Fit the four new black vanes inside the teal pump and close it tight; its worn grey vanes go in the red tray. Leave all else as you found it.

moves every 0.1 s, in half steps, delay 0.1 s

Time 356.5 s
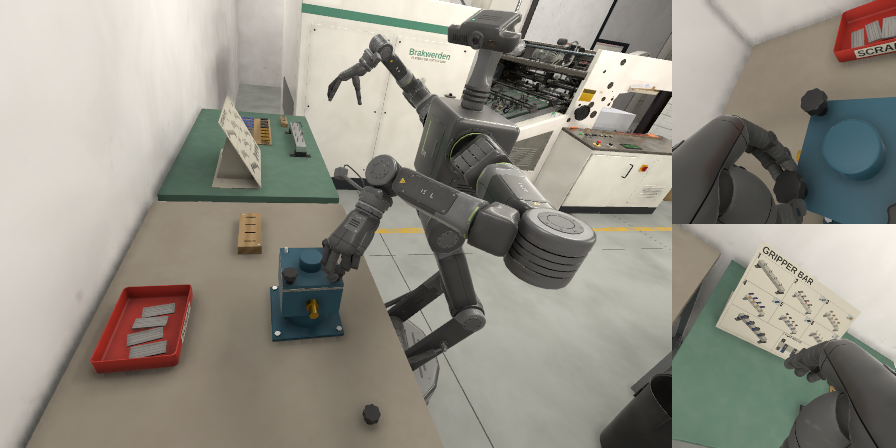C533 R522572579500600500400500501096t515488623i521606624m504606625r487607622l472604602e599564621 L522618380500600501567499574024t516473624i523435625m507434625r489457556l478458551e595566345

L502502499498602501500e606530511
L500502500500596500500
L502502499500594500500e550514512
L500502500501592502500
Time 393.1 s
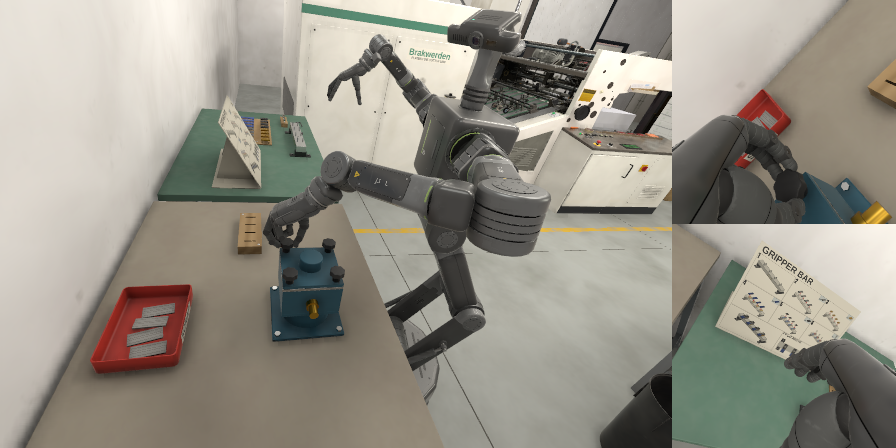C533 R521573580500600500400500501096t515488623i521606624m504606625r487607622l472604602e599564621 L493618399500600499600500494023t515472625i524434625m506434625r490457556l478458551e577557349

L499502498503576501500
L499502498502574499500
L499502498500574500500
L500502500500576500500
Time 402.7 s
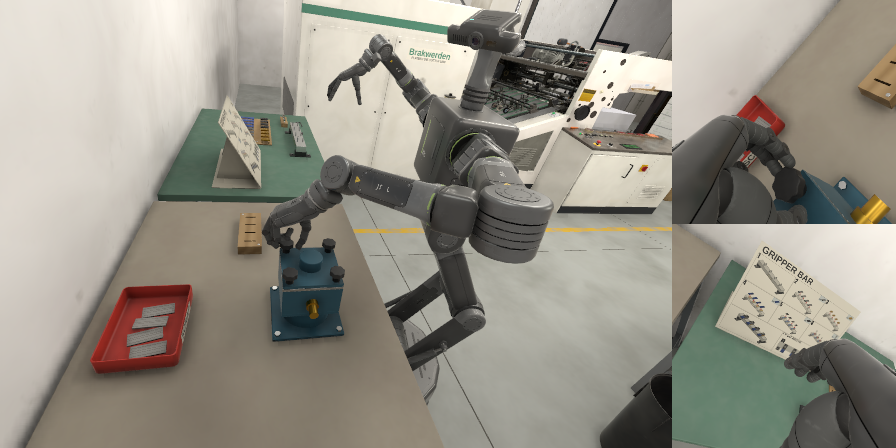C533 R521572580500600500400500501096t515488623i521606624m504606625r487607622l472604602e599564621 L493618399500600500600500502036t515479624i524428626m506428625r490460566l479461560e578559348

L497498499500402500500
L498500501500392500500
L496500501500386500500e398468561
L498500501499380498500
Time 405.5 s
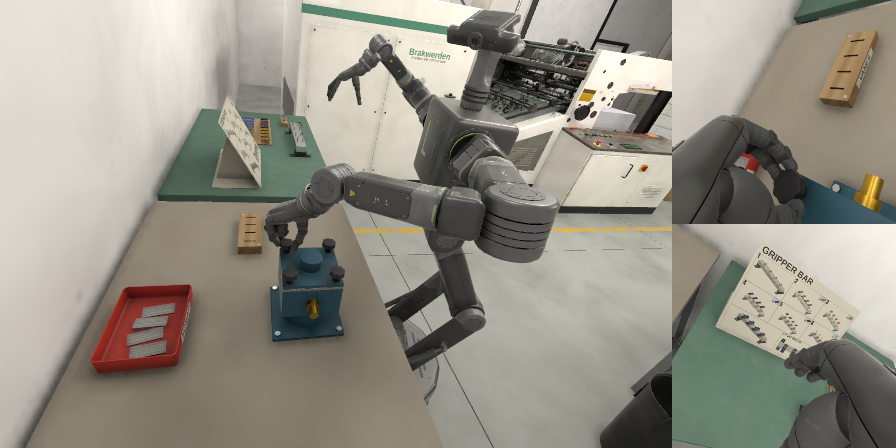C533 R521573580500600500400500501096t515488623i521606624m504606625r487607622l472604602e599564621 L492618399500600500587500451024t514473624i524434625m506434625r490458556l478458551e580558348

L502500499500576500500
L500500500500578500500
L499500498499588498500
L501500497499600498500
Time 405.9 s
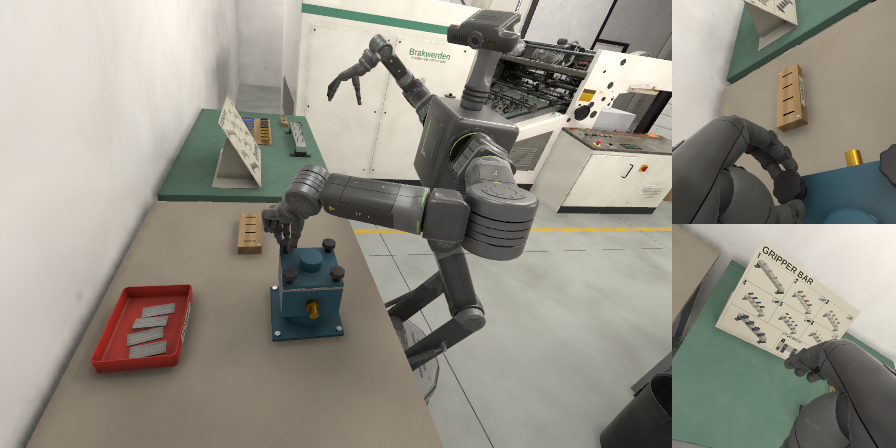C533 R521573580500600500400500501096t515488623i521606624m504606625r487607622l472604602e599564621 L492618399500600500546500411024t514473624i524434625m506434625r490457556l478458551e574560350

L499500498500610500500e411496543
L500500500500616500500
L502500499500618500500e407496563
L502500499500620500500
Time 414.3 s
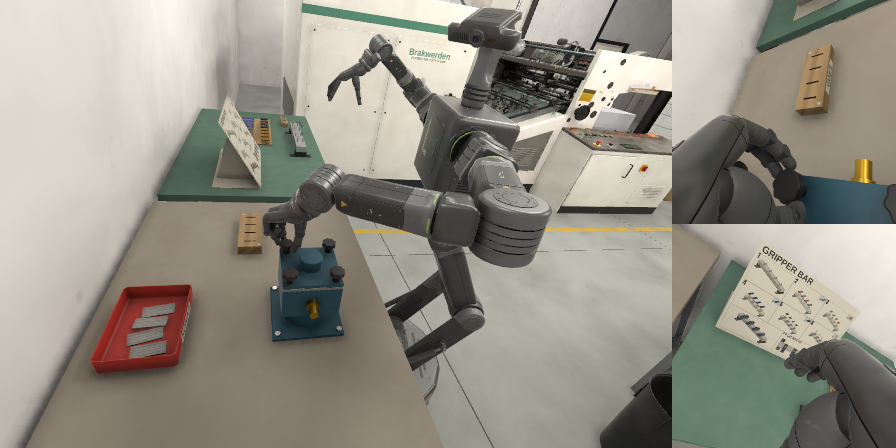C533 R521573580500600500400500501096t515488623i521606624m504606625r487607622l472604602e600563621 L493619399500600500579500438028t515474625i524431626m506431626r490460566l478461560e578561348

L498498501502462499500t501498499i500502499m500502499
Lt502490497i499505498m500505498r500500498l501499499
L499500498500498500500t503482495i499509498m500509498r500500497l501500497
Lt502485496i499507499m500507498r500500497l501500497
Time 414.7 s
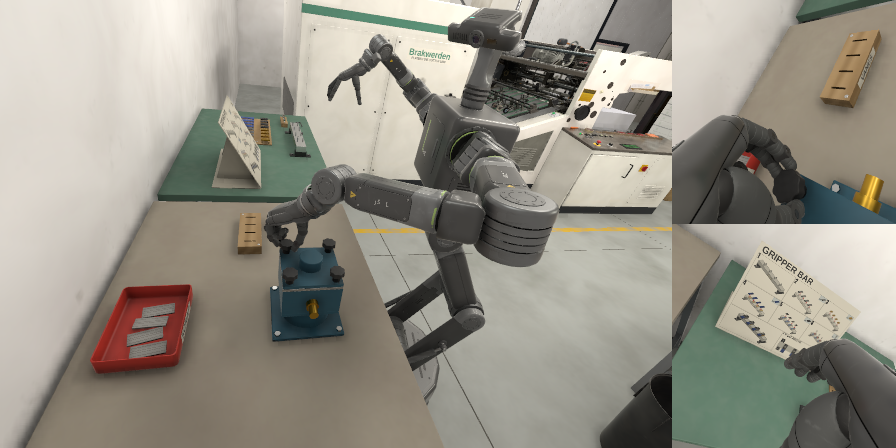C533 R521573580500600500400500501096t515488623i521606624m504606625r487607622l472604602e600564621 L493619399500600500591500458026t514473624i524433625m506432625r490460565l479461559e580560348

Lr500500497l501500497
Lt502486496r500500497l501500497
Lr500500497
L497500499r500500497l500500498
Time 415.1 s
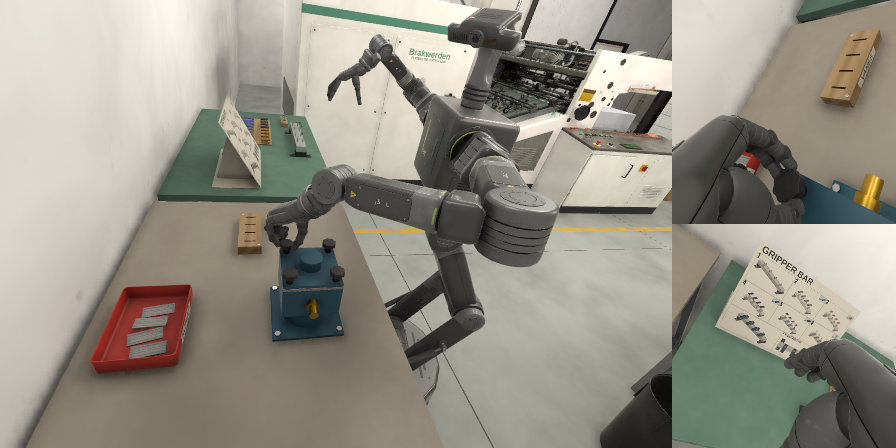C533 R521573580500600500400500501096t515488623i521606624m504606625r487607622l472604602e600564621 L493619399499600500591501458025t515472624i524433625m507432625r490460561l479461555e580560348

hold
Li498507498m499507498r500499498l500499498
Lt502485496i498508498r500499498
Li499507498
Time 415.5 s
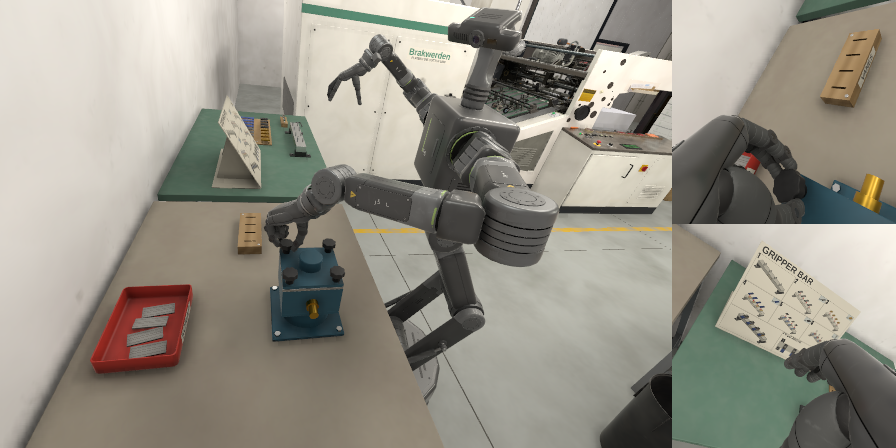C533 R521573580500600500400500501096t515488623i521606624m504606625r487607622l472604602e600564621 L493619399499600500591501458025t515472624i524433625m506433625r491460558l479460553e580560348

Lt502482495i499508498m500507498r499499499l500499499
Lt502480494i499509497m500508497
Lt502479493i498510497r499499499
Lr500499499l500499499
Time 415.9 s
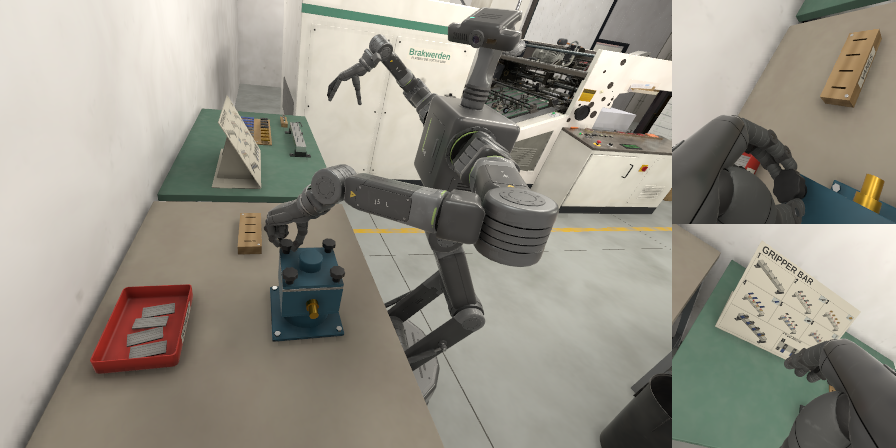C533 R521573580500600500400500501096t515488623i521606624m504606625r487607622l472604602e600564621 L492619399500600500591500458024t515472624i524433625m506433625r490459557l479459552e580560348

Lm500509497
hold
hold
hold
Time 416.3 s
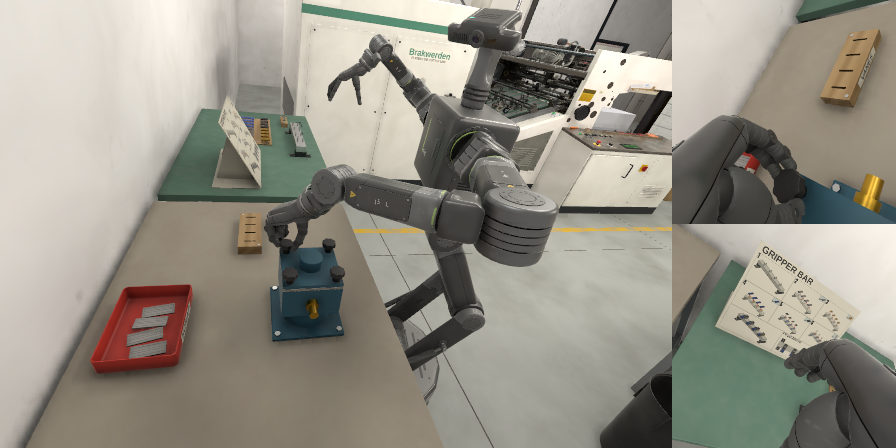C533 R521573580500600500400500501096t515488623i521606624m504606625r487607622l472604602e600564621 L493619399500600500591500458024t515472624i524433625m506433625r490458556l478458551e580560348

hold
hold
hold
hold
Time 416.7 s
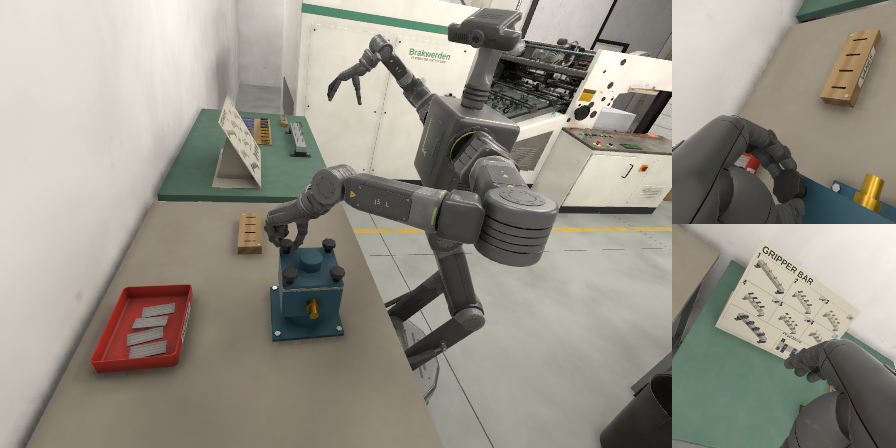C533 R521573580500600500400500501096t515488623i521606624m504606625r487607622l472604602e600564621 L493619399500600500591500458024t515472624i524433625m506433625r490458556l478458551e580560348

hold
hold
hold
hold
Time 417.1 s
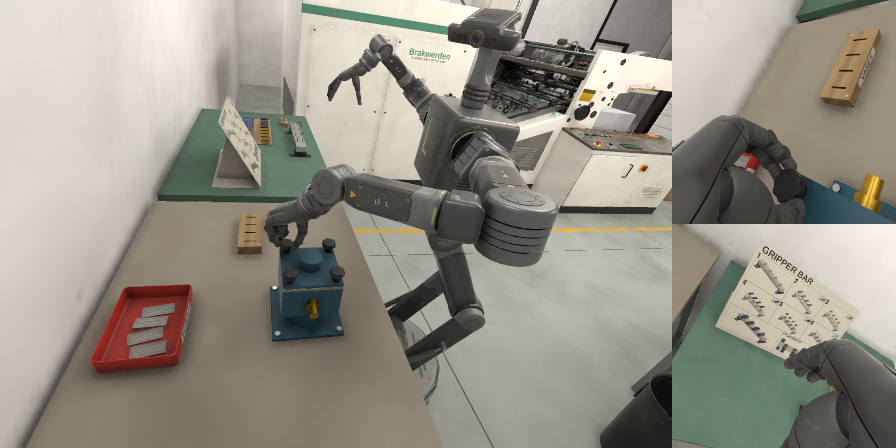C533 R521573580500600500400500501096t515488623i521606624m504606625r487607622l472604602e600564621 L493619399500600500591500458024t515472624i524433625m506433625r490458556l478458551e580560348

hold
hold
L497500499500530500500t502471489i498514496m499513495r500499500
L497502499499560498500t503467487i498516495m499515494
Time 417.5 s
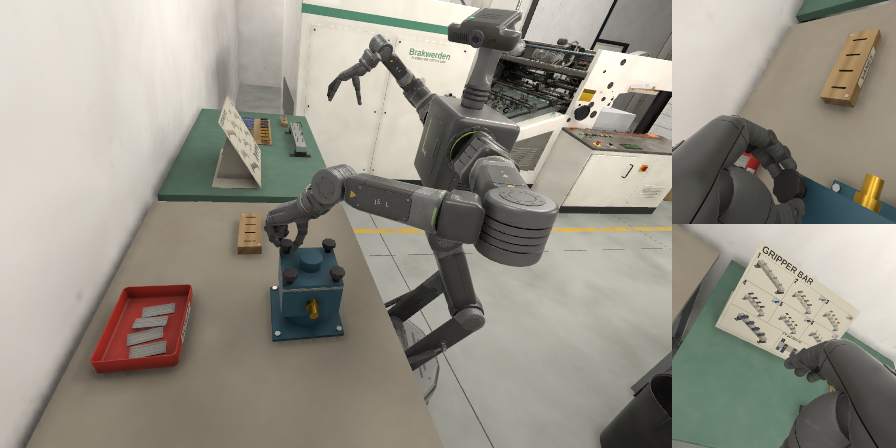C533 R521573580500600500400500501096t515488623i521606624m504606625r487607622l472604602e600564621 L493619399500600500590500456024t515472624i524433625m506433625r490458556l478458551e580560348

L497502499500574500500t503466486i498518494m500516494
L497500499500582500500
L498500501500586500500
L498502501502594499500t502467486
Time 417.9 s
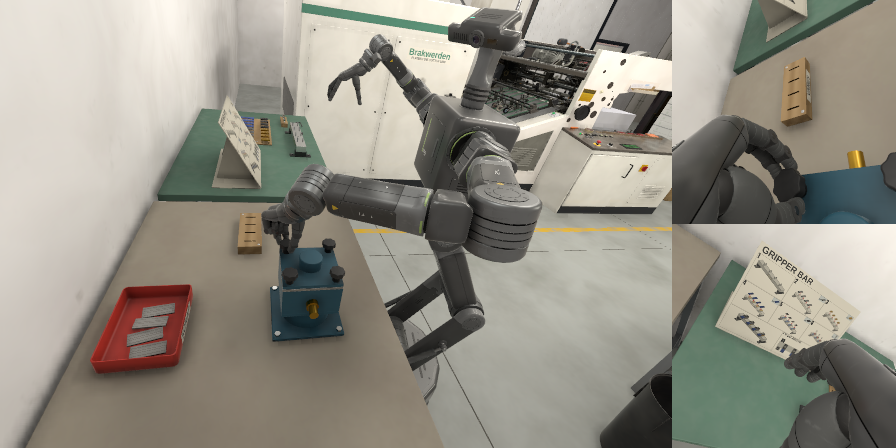C533 R522573580500600500400500501096t515488623i521606624m504606625r487607622l472604602e600564621 L492619399500600499552500415023t516471624i524434625m506433625r490457556l478458551e575560349

L498502501502602499500
L501500502500604500500e413498544
L501502502499600498500
L503502501499592498500e424498551
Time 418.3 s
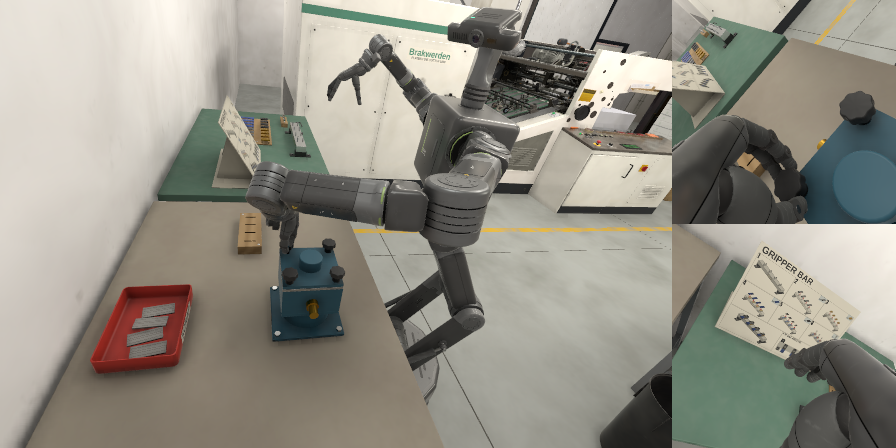C533 R521572580500600500400500501096t515488623i521606624m504606625r487607622l472604602e600563621 L492619399499600500482500402023t519472624i524433625m506434625r490457556l478458551e560560356

L504502501499582498500t497466485m499513494
L506500498499574498500t493466486m500512495
L506500498499564498500e461496537
L506500498500552500500t490467486i498519494
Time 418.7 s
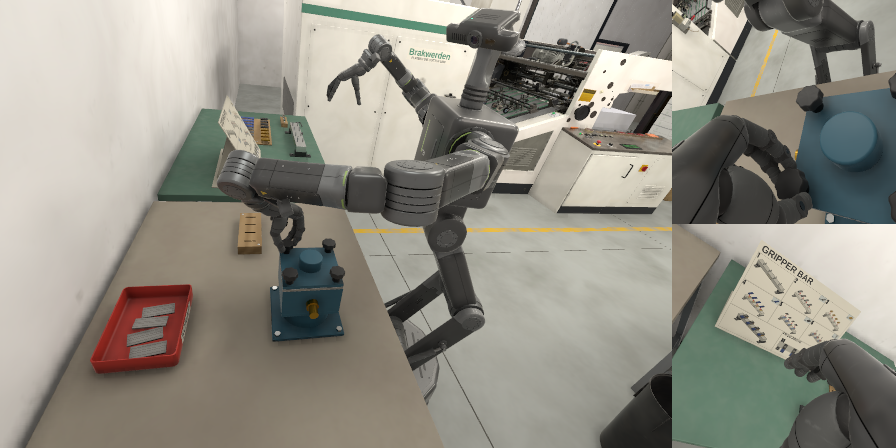C533 R521573580500600500400500501096t515488623i521606624m504606625r487607622l472604602e600564621 L492619399500600501431501427021t524471624i524433625m505437624r490457556l478458551e546560366

L505500496500544500500t488467486
L505500496499532498500t486468485
hold
L505500496498506501500t484468485
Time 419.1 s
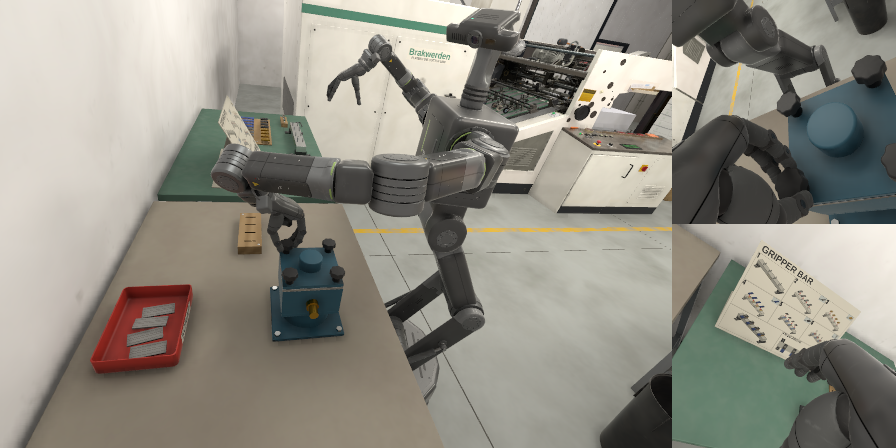C533 R521573580500600500400500501096t515488623i521606624m504606625r487607622l472604602e600564621 L492619399501600501415501448020t525470624i524433625m505437624r490457556l478458551e541560371

hold
Lt486469486i498518494m501510495
L505500496500492500500t494485496i499509498m501505498
L505500496500476500500t501500500i500499500m500501500
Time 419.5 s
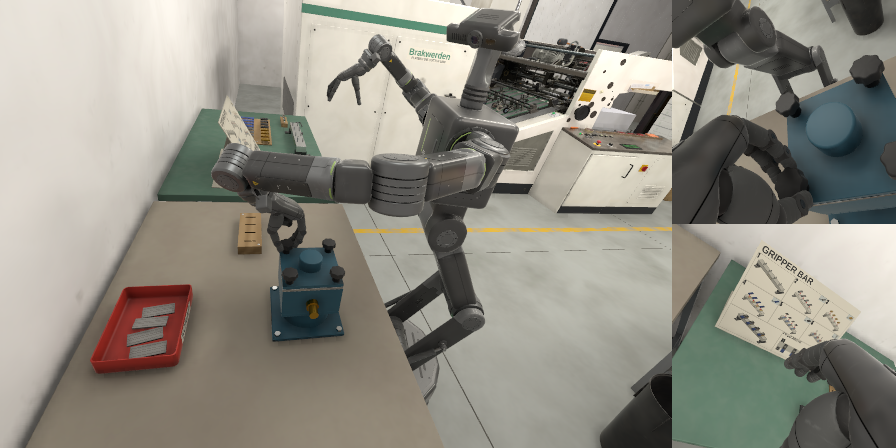C533 R521573580500600500400500501096t515488623i521606624m504606625r487607622l472604602e600564621 L492619399500600501415501447021t525470624i524433625m505437624r490457556l478458551e541560371

L505502496500462500500t500501500m500499500e519494481
L505502496500452500500t500501500i500498500m500499500
L505494496500462500500t500501500i500498500m500498500
L503480497500482500500t500501499i500497500m500497500
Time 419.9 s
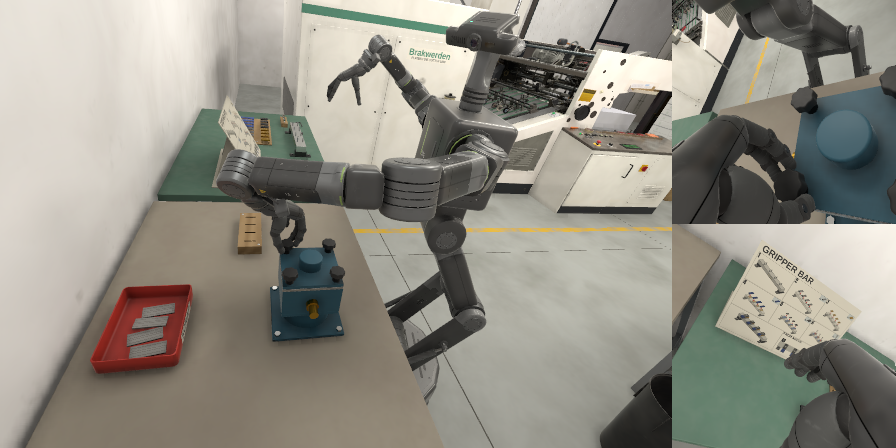C533 R521573580500600500400500501096t515488623i521606624m504606625r487607622l472604602e599565621 L492619399500600501433501425026t525474624i524431625m505434625r490457556l478458551e545560367

L506458498500488500500t495508500i500494500m500492500r500501504l500501501
L512432498500484500500t493503500i500499500m501495500l501502505
L533412498500466500500t493506500i500497500m501494500l500501504
L557402495500444500500t495509500i500493500m501492500r500503504l500501503e591470442
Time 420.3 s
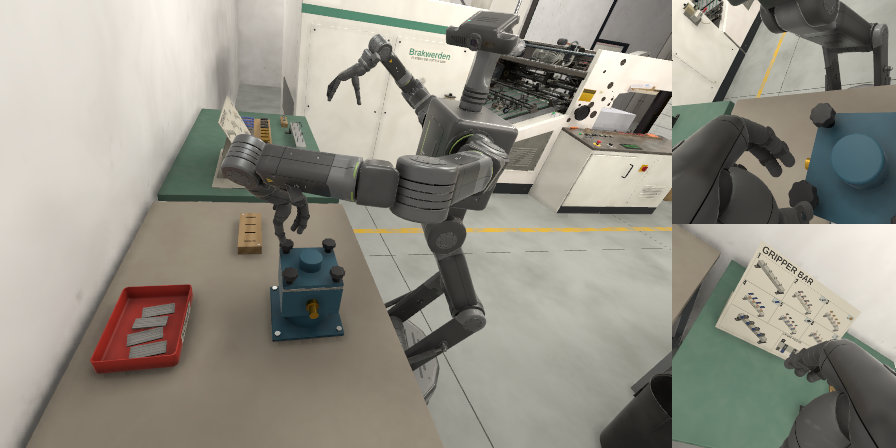C533 R521573580500600500400500501096t515488623i521606624m504606625r487607622l472604602e599565621 L494608399500600500443500418036t520478624i524427626m506427625r490458560l479460554e549557364

L579408490500422500500t497514500i500487500m500487500r500502504l500500502
L593426488500408500500t498516500i500485500m500485500r500502503
L593452490502406499500r500500502l500500502
L584476493502414499500r500500502
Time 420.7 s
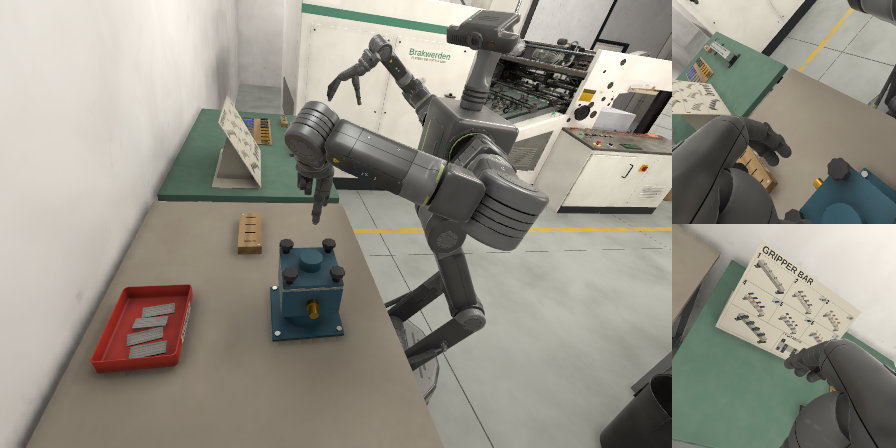C533 R521573580500600500400500501096t515488623i521606624m504606625r487607622l472604602e599564621 L511590397499600500500500400067t516494624i524412626m506412625r490461564l478460556e575555350

L564490497501432497500l500500502
L540496500501454497500r500499501
L517500501501476497500r500499501l501501502
hold
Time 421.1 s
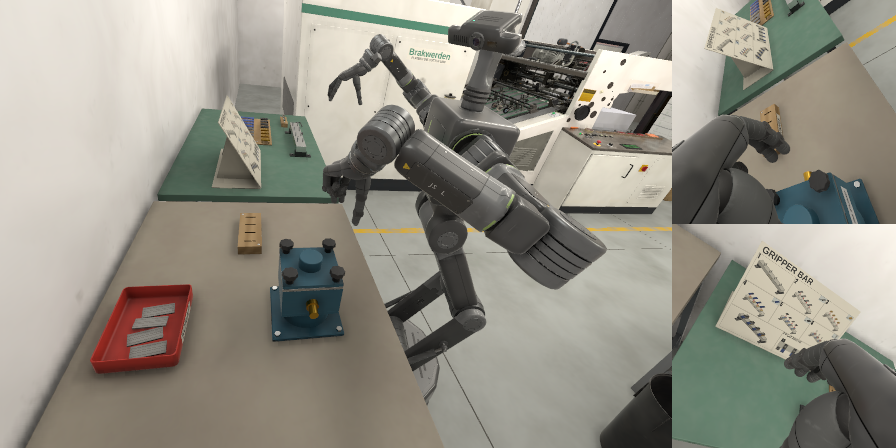C533 R522572580500600500400500501096t515488623i521606624m504606625r487607622l472604602e599564621 L524588396499600500543501410074t515498624i524409626m506409625r490460566l478460559e597566345

L498500501
L498500501500500500500
hold
hold
